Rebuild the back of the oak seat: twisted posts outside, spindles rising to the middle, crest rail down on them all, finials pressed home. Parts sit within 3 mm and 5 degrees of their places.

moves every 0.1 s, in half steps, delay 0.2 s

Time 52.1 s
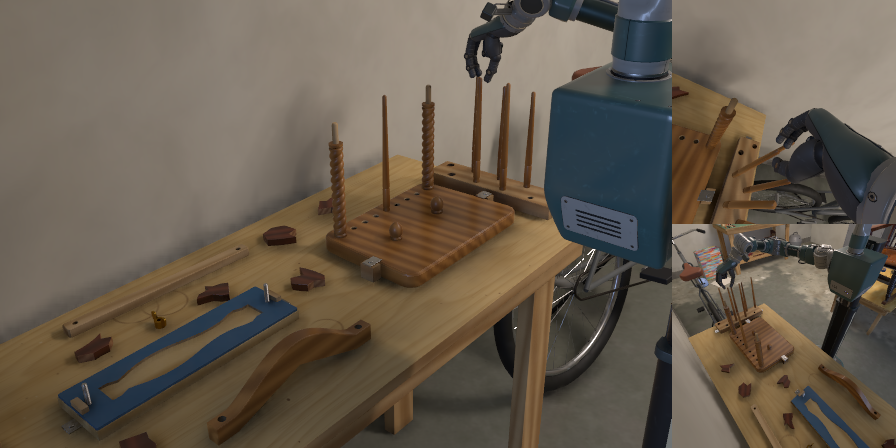C528 R574627643494599509446489584021t515529624i523565626m506565625r490541566l479539560e665602589

hold
hold
hold
Rt500502500i500496499m500498500
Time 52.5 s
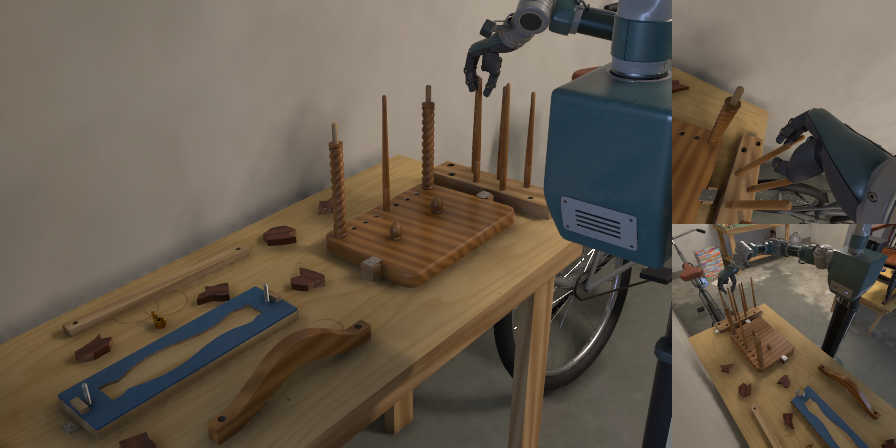C528 R574633643494599509446489584021t515529624i523565626m506565625r490541566l479539560e667603589

Rt500504500i500494499m500495500
Ri500495500
Rt500503500i500496500m500495500
Rt500503500i500496500m500495500
Rt500503500i500495500m500495500
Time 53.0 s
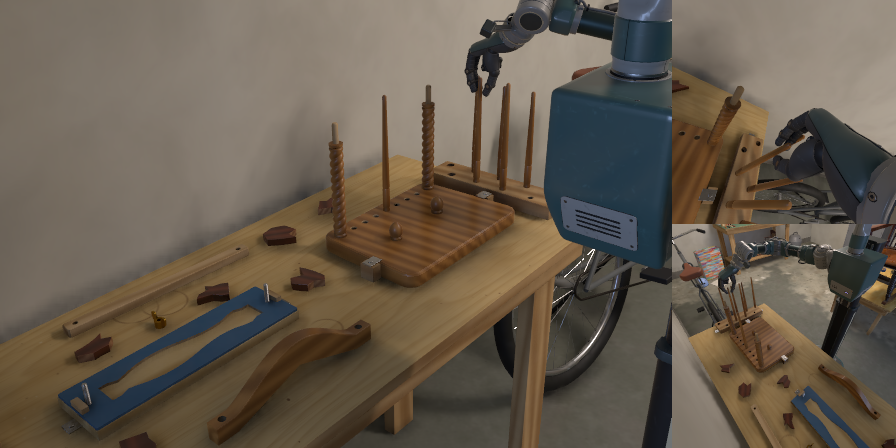C528 R574633643494599509446489584013t515532624i523560625m506560625r490541566l479539560e667603589

Rt500503500i500496500m500495500
Rt500503500i500496500m500495500
Rt500504500i500495500m500495500
Rt500502499i500499499m500499499
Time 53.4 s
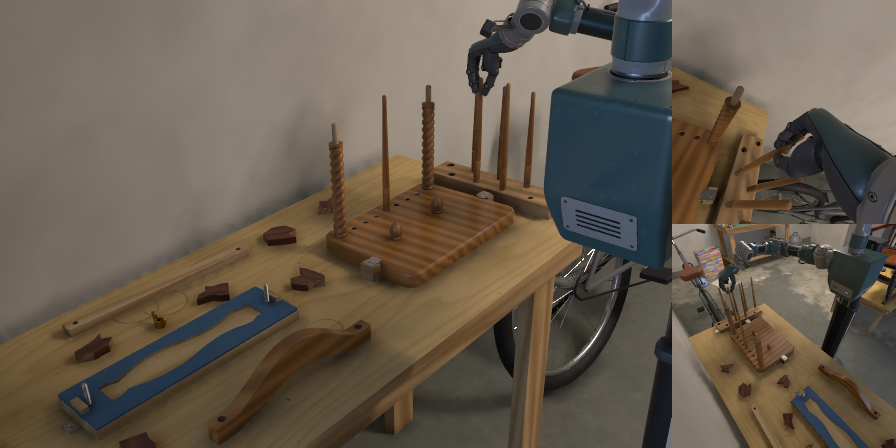C528 R574633643494599509446489584004t515535624i524555625m506554625r490541566l479539560e667603589

Rt501507498i499498498m500499498r500500498l500500498
Rt501511496i498496498m500497497r500500497l501500497
Rt501510497
Ri499494498m499495498r500500497l501501497
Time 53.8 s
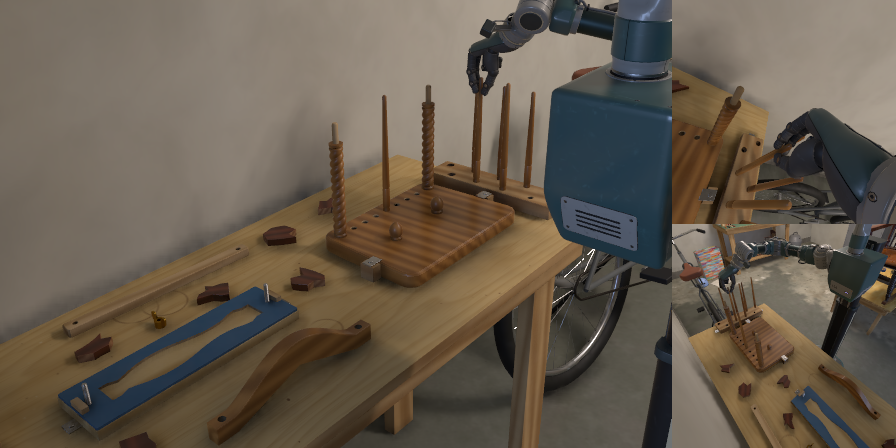C528 R574633643494599509446489584002t515537624i524554625m506553625r490541565l479539559e667603589

Ri499493497r500500497
Rt501509497l500500498
Rt501507497i499495498m500498499r500500497l500500498
Rt501506499i499496499m501500501l501498499
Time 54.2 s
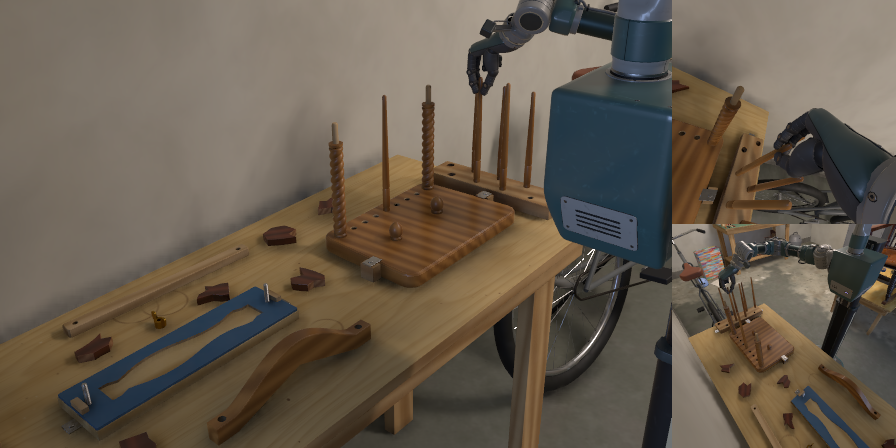C528 R574633643494599509446489584000t515538624i524554625m506551624r490541561l479540555e667603589

Rt501505499
hold
Rm500499499
hold
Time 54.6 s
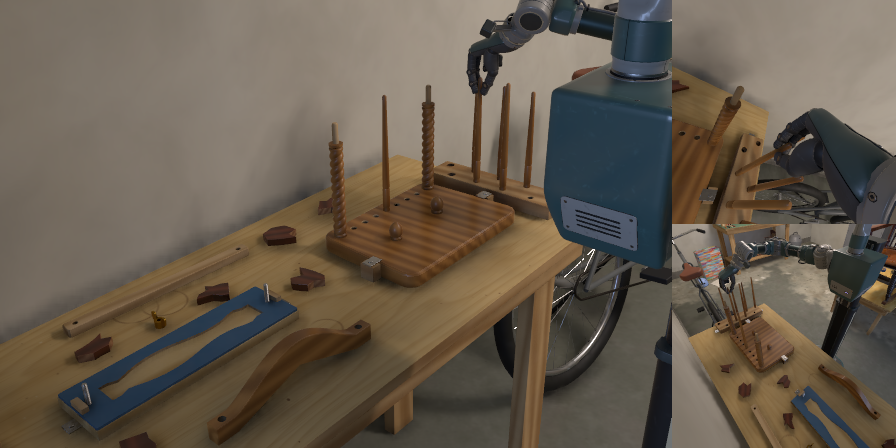C528 R574633643494599509446489584000t515538624i524554626m506551625r491540559l480538554e667603589

hold
hold
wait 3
R500480497
R501458496
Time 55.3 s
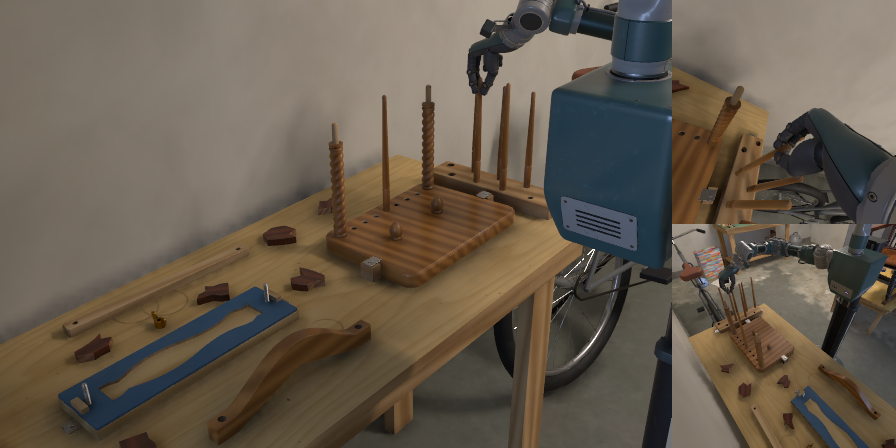C528 R574633643494599509446489584000t515538624i524554626m506551624r491540559l480538554e667603589

R493436492e484488510
R484426485
R462434470
R445450457
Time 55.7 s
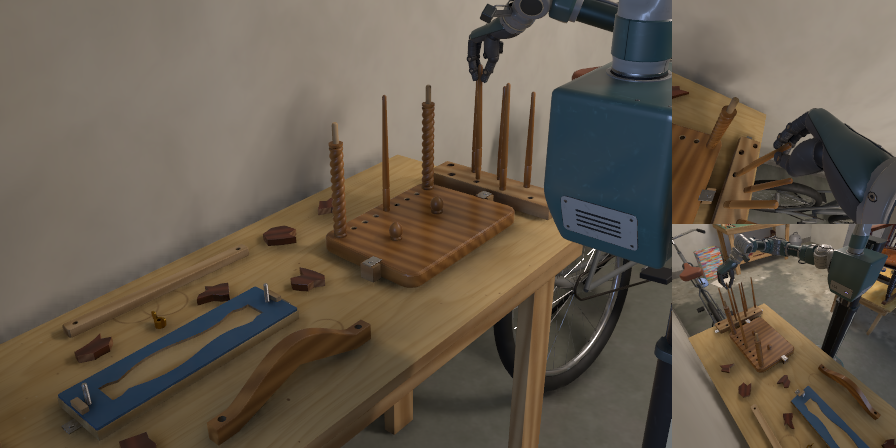C528 R574624643494599509446489584000t515538624i524554626m506551624r491540559l480538554e665602590

R425470446
R413486442
R408498442
R407498444
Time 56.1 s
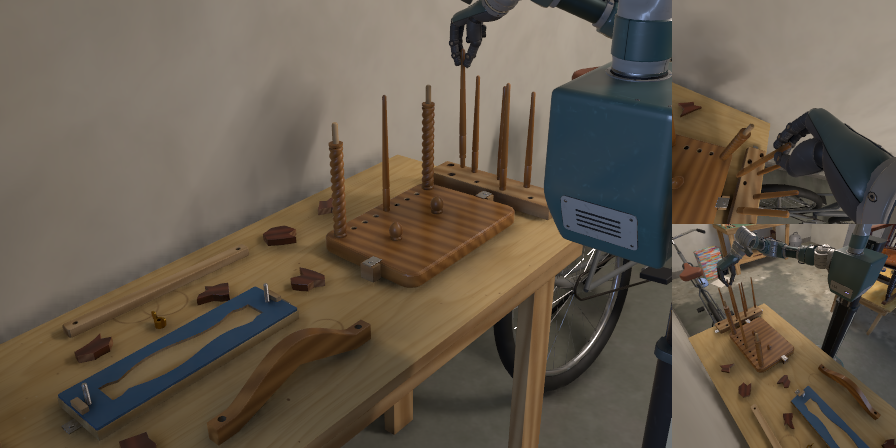C528 R561615634494599509446489584000t515538624i524554626m506551624r491540559l480538554e654602595

R407498450
R409500454e413500513
R417508463
R431518468
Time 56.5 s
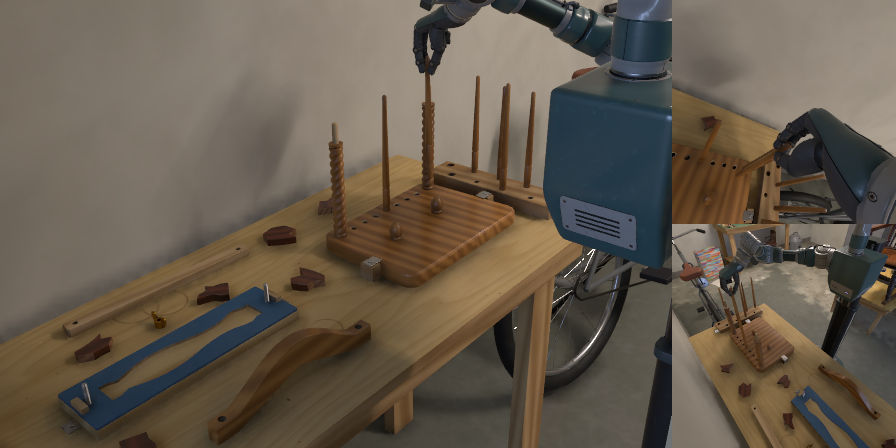C528 R541615624494599509446490584000t515538624i524554626m506551624r491540559l480538554e635604600

R449528477
R467534484
R483530492
R495524496
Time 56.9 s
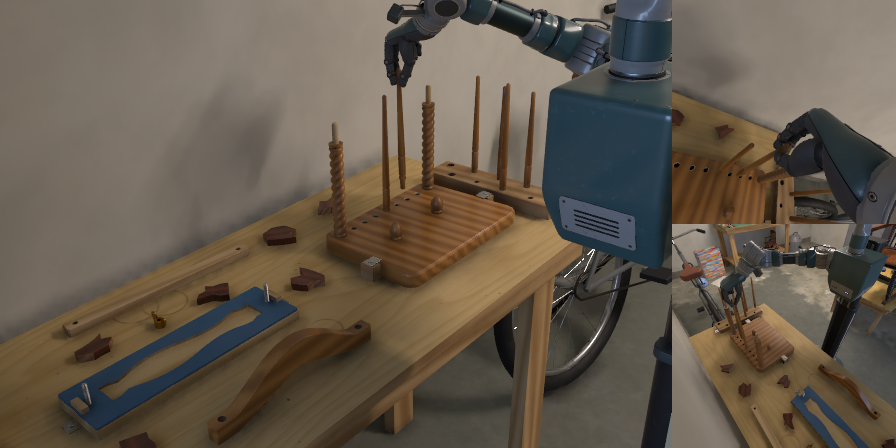C528 R528620618494599508446490584000t515538624i524554626m506551624r491540559l480538554e621605601

R500514497
R501508496
R501504496
R500504497
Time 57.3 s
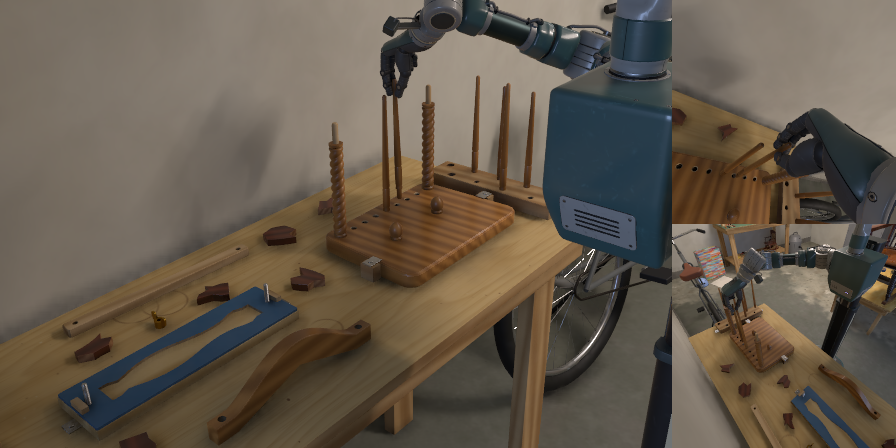C528 R527625618494599508446490584000t515538624i524554626m506551624r491540559l480538554e620608600

hold
hold
hold
hold
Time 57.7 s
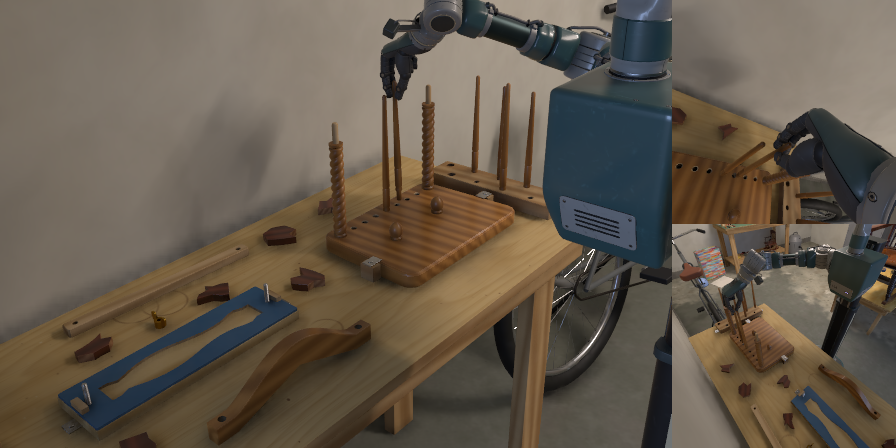C528 R527626618494599508446490584000t515538624i524554626m506551624r491540559l480538554e621608600

R498500496
R495502493
R493504492
R495502493
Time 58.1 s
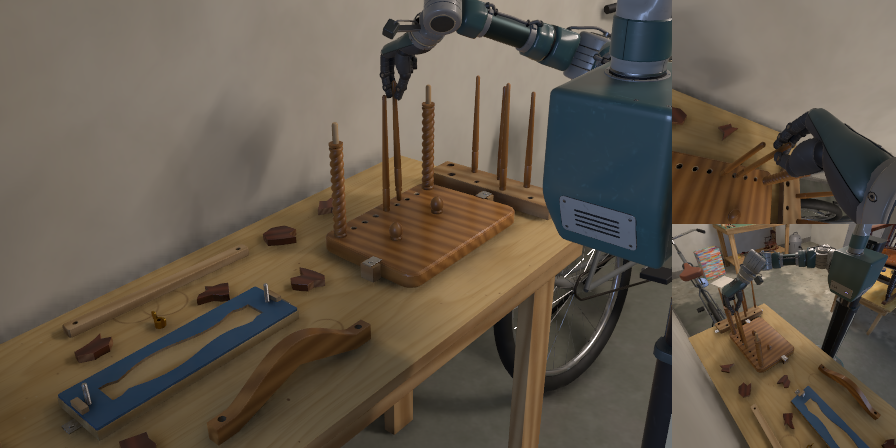C528 R526626618494599508446490584000t515538624i524554626m506551624r491540559l480538554e621608600

R497500495
R498502493
R499506494
R500510497
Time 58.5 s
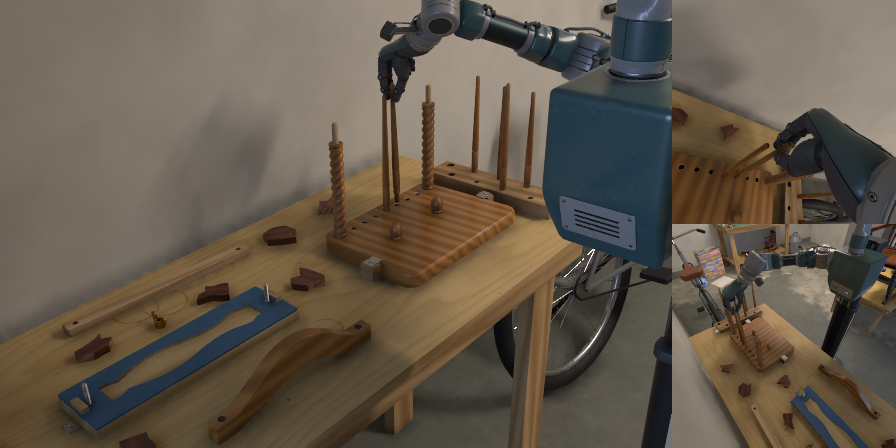C528 R525626617494599508446490584000t515538624i524554626m506551624r491540559l480538554e620609600

R500510497
R501510498
R502510497
R504510498499500502500
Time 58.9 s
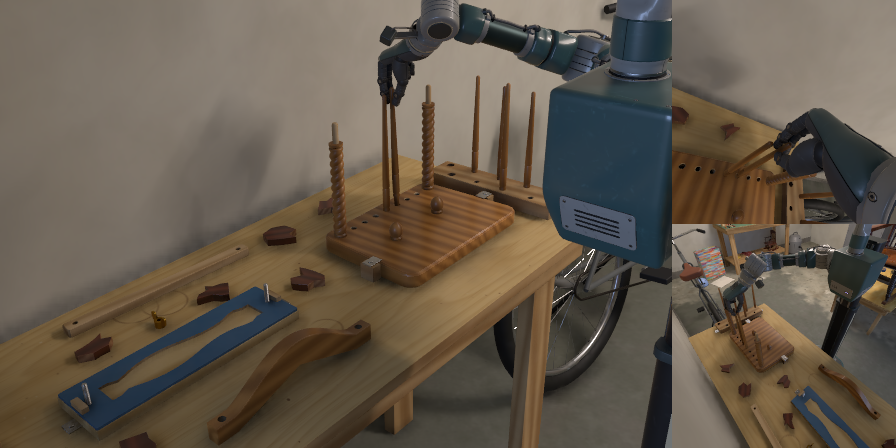C528 R525629617494599508446490584000t515538624i524554626m506551624r491540559l480538554e620610600

R504510498
R504508498
R504508498500500503500
R504510498
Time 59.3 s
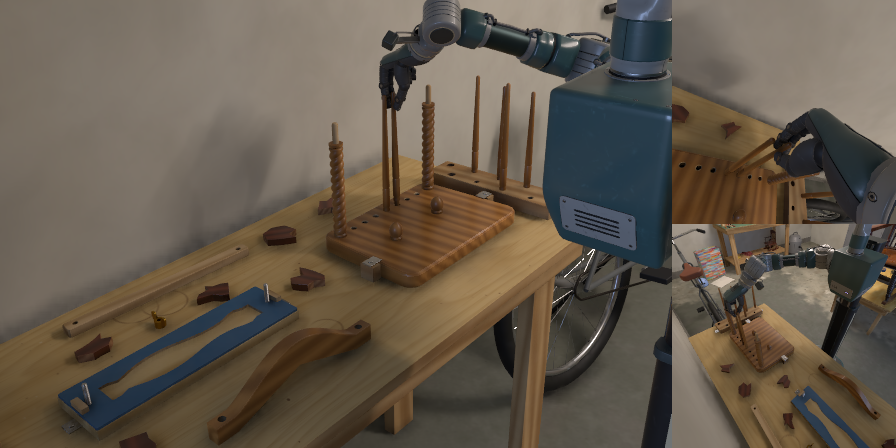C528 R526631617493599508446490584000t515538624i524554626m506551624r491540559l480538554e621611600

R504510498
R501508498
hold
hold
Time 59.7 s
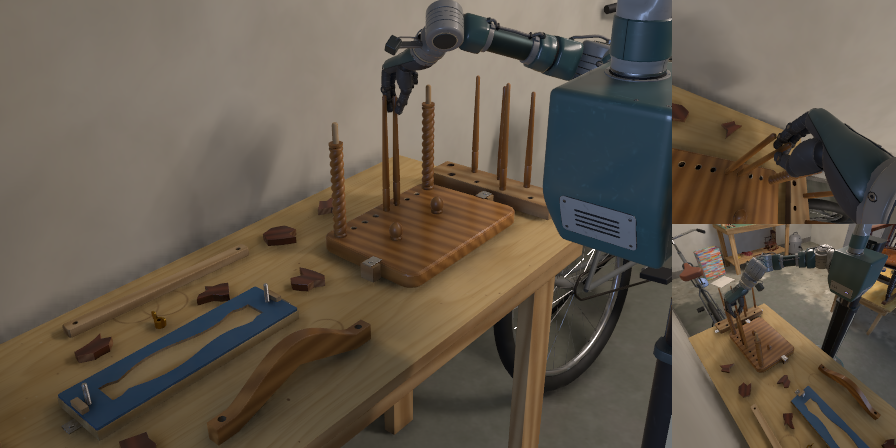C528 R527633617492599508446489584000t515538624i524554626m506551624r491540559l480538554e623612600

hold
Rt500503499i499498499
Rt500501500i500499500m500499500
Rt500499500i500501500m500501500
Rt500498500i500502500m500502500
Rt500497500i500502500m500503500
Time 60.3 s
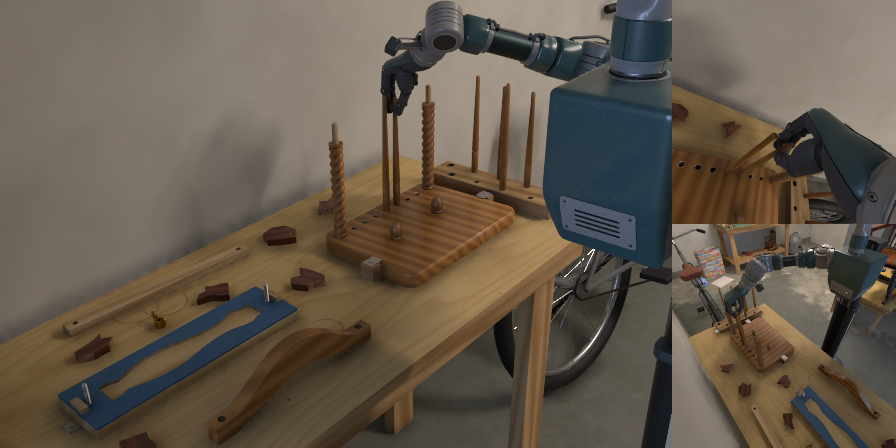C528 R527634617492599508446489584000t515538624i524555626m506551624r491540559l480538554e623612600

Rt500497500i500503500m500504500
Rt500492500i500509499m500512500r500500502l500500502
Rt500494500i499508499l500500503
Rt500496500i499505500m500508501r499501504
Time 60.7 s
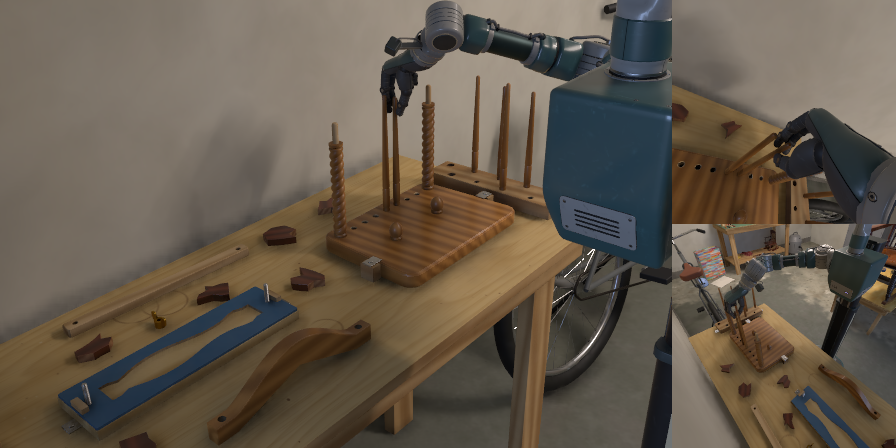C528 R527634617492599508446489584006t515535624i525557626m506554624r491540559l480538554e623612600

Rr499500504
R500488497r500500504l500500502
R500468497r500500502e498482503
R501448496r500500502
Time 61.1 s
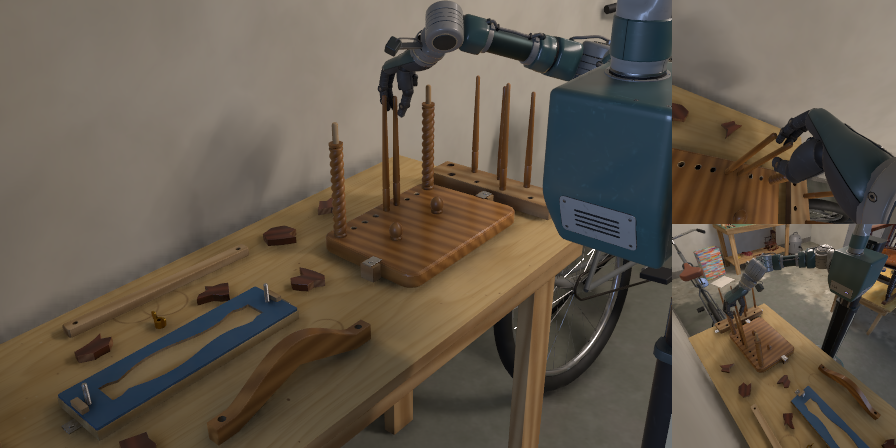C528 R527634617492599508446489584020t515529624i524565626m506565625r490541563l479538557e623612600

R501434496l500501501
R514436498
R538450507500498500500l500501501
R568468513500496500500
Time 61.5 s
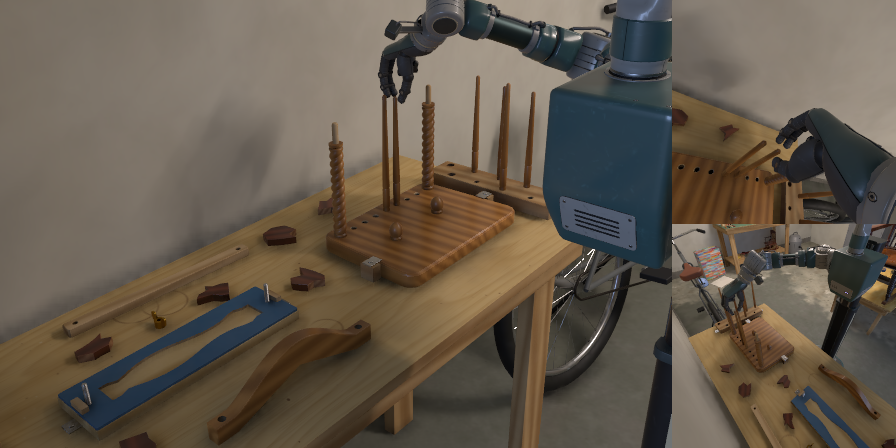C528 R527624617492599508447489584021t515529624i524565626m506565625r490540565l479538559e621608600

R593482518501494498500
R606492520501492498500
R609496523500490497500
R608498522500490497500e621482466
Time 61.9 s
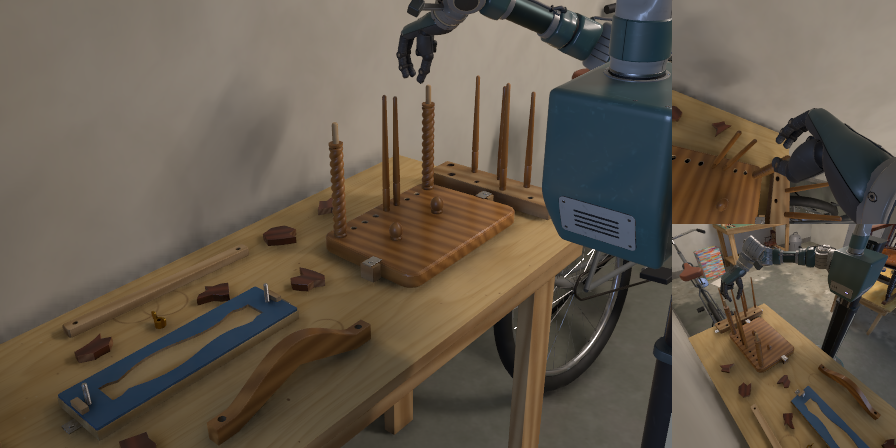C528 R539617620492599508444489582021t515529624i524565626m506565625r490540566l479539559e633605600

R608498522501490498500e622476456
R608502522501492498500
R608506522498492499500
R599514520498494499500
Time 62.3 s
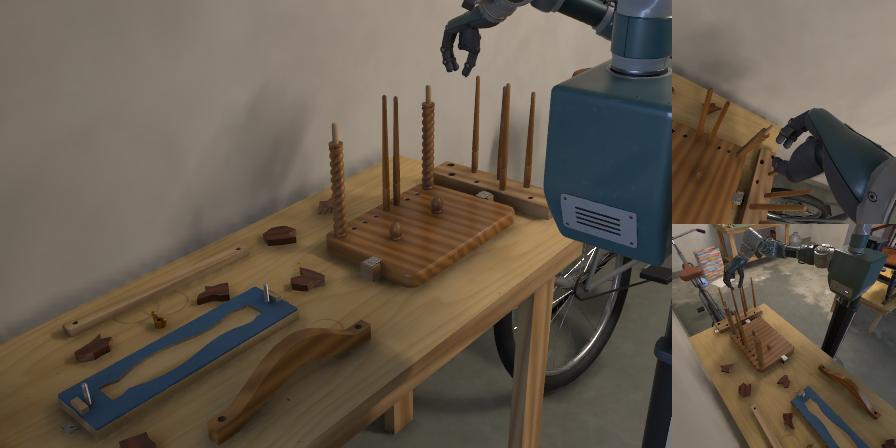C528 R562616626493599508438489578021t515529624i524565626m506565625r490540566l479539559e658601593

R583528517
R557546509
R528556504
R508554499
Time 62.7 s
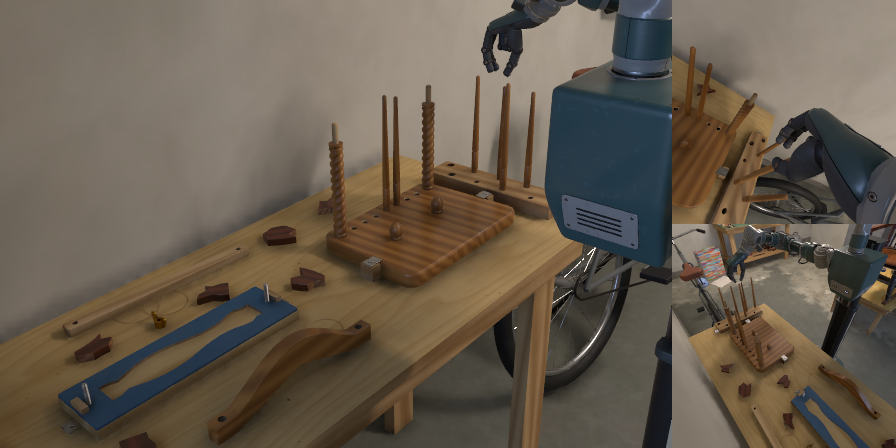C528 R583620630493599508435490575021t515529624i524565626m506565625r490540566l479539559e677596581

R501540498
R500522497
hold
hold
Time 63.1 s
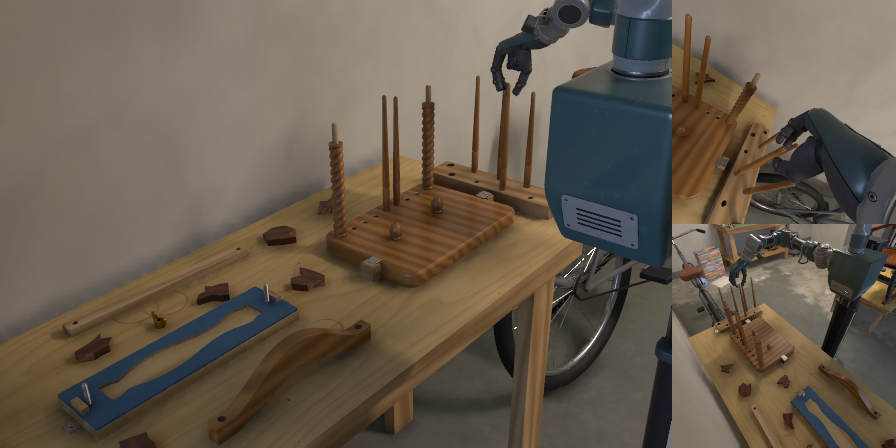C528 R587630631494600507435490575021t515529624i524565626m506565625r490540566l479539559e682593577

R500498497
hold
Rt500504500i500494500m500495500
hold
Rt500504500i500494500m500495500
Rt500504500i500494499m500495500
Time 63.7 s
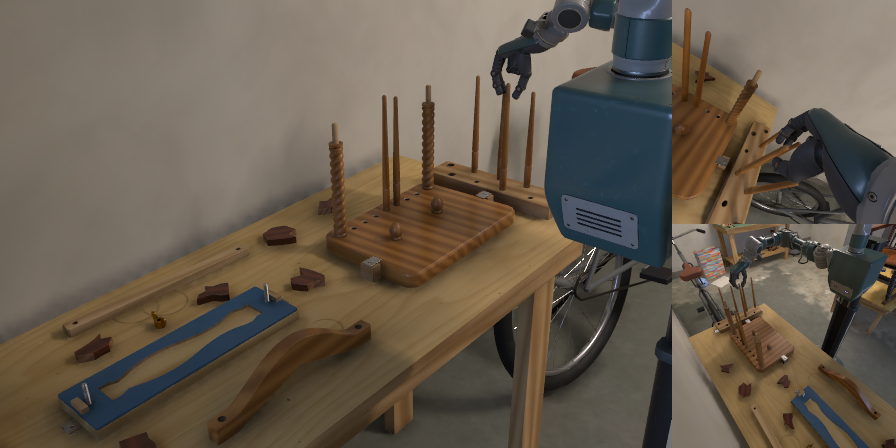C528 R587632631494600507435490576019t515530624i524564626m506564625r490540566l479539559e682593577

Ri500494499m500495500
Rt500503500i500494500m500495500
Rt500504500i500496500m500495500
Rt500504500i500497500m500495500
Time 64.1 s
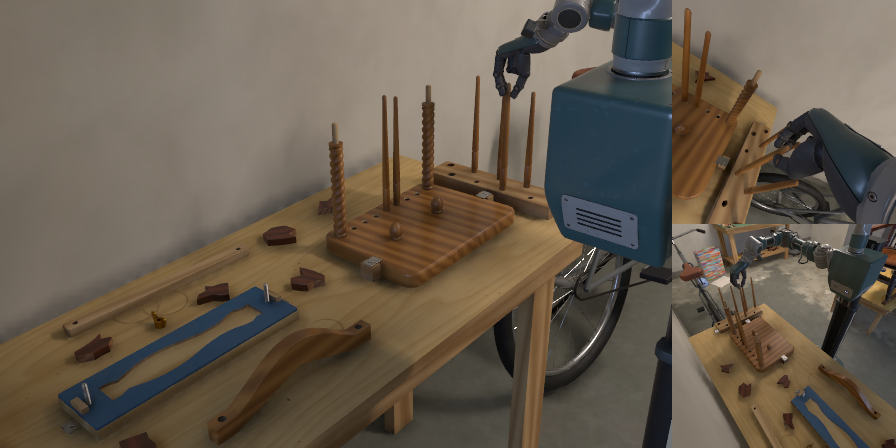C528 R587631631494600507435490576006t515535624i524555625m506557625r490540566l479539559e682593577

Rt500503499i499499499m500499499
Rt500507497i499497498m500497497r500500498l500500498
Rt501511496i499495498m499496497r500500497l501500497
hold
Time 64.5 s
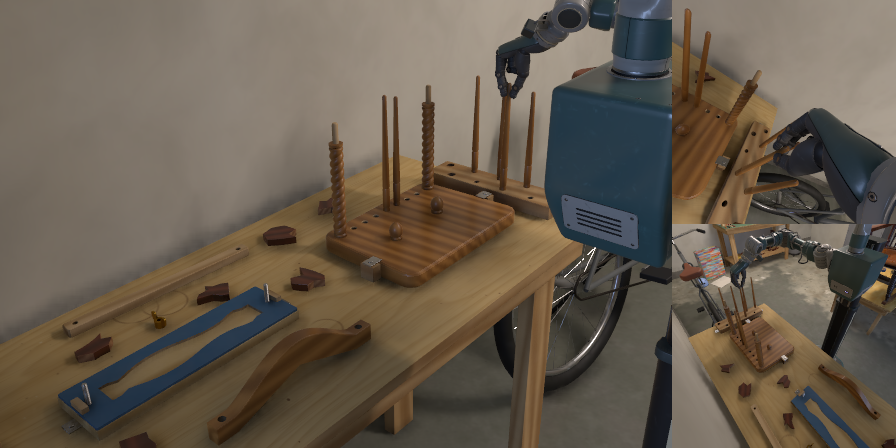C528 R587631631494600507435490576002t515536625i524552626m506554626r490540566l479539559e682593577

Rm499495497r500500497l501501497
Rm500494497r500500497
Rm500493497l500500498
Rr500500497l500500498
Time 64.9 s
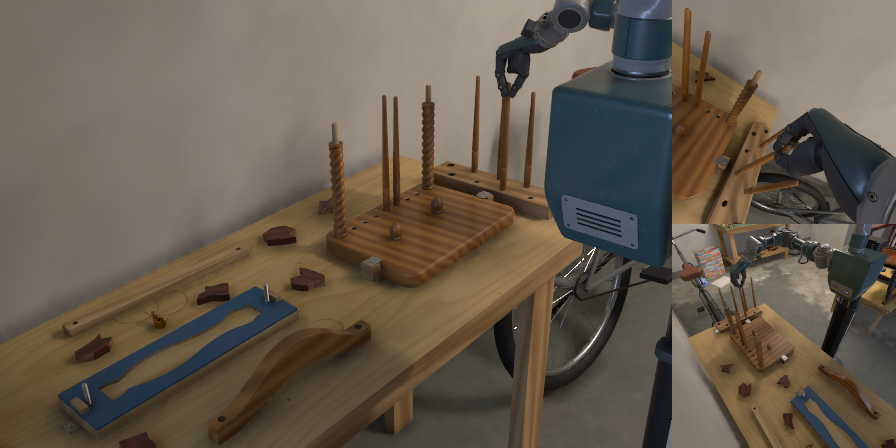C528 R587632631494600507435490576000t516539623i524551625m506554625r490540563l479539556e682593577

hold
Rm500496498l501499500
Rl501499500
hold
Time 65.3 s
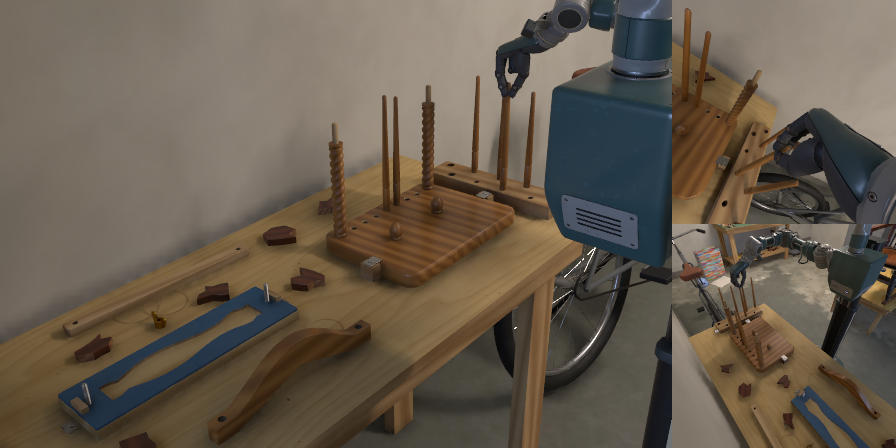C528 R587632631494600507435490576000t516538624i524550625m506554625r490540559l479540554e682593577

Rm500495498l501499500
hold
Rt500508497m500496498l501499501
hold
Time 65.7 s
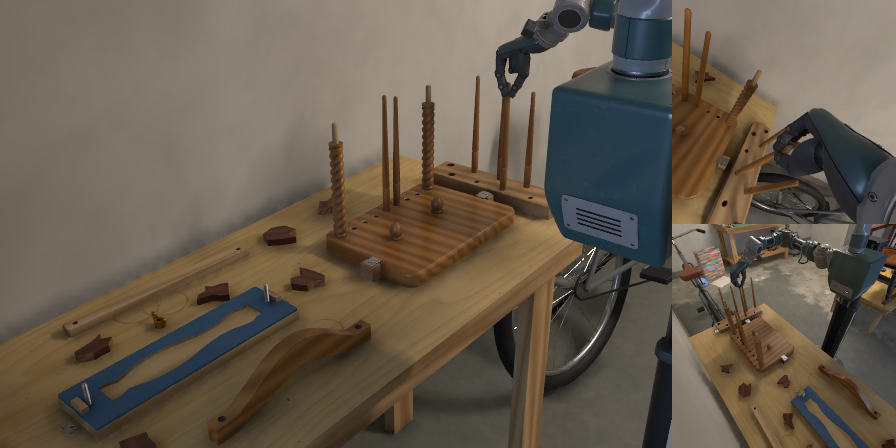C528 R587632631494600507435490576000t516539624i524550625m506554625r490540559l479539554e682593577

hold
hold
hold
R500478497
